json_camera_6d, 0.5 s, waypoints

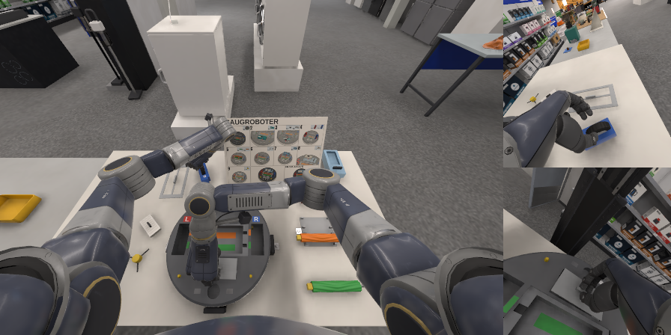R -105 291 486, -1 61 79, -2 79 -61, 1, tips 15 39 124, 23 55 125, 6 55 125, -10 43 56, -22 42 51. L -227 -22 736, -10 40 91, 92 -30 24, 32, tips 15 -23 125, 24 -70 125, 7 -70 125, -10 -40 66, -22 -39 60. Base. Head 0 52. Camera 666, 0 -61 -79
{"right": {"position": [-0.105, 0.291, 0.486], "rotation": [1.000, 0.020, -0.002, -0.016, 0.793, -0.609], "gripper": 0.001, "thumb": [0.015, 0.039, 0.124], "index": [0.023, 0.055, 0.125], "middle": [0.006, 0.055, 0.125], "ring": [-0.010, 0.043, 0.056], "little": [-0.022, 0.042, 0.051]}, "left": {"position": [-0.227, -0.022, 0.736], "rotation": [-0.367, -0.866, 0.341, 0.924, -0.298, 0.238], "gripper": 0.032, "thumb": [0.015, -0.023, 0.125], "index": [0.024, -0.070, 0.125], "middle": [0.007, -0.070, 0.125], "ring": [-0.010, -0.040, 0.066], "little": [-0.022, -0.039, 0.060]}, "base": [0.000, 0.000, 0.000], "head": [0.002, 0.907]}

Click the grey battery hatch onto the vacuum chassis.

{"right": {"position": [-0.106, 0.298, 0.495], "rotation": [1.000, 0.020, -0.001, -0.016, 0.793, -0.609], "gripper": 0.001, "thumb": [0.016, 0.057, 0.117], "index": [0.021, 0.046, 0.121], "middle": [0.005, 0.046, 0.120], "ring": [-0.011, 0.042, 0.056], "little": [-0.021, 0.042, 0.051]}, "left": {"position": [-0.227, -0.022, 0.736], "rotation": [-0.367, -0.866, 0.341, 0.924, -0.298, 0.238], "gripper": 0.032, "thumb": [0.015, -0.023, 0.125], "index": [0.024, -0.070, 0.125], "middle": [0.007, -0.070, 0.125], "ring": [-0.010, -0.040, 0.066], "little": [-0.021, -0.039, 0.059]}, "base": [0.000, 0.000, 0.000], "head": [0.001, 0.907]}
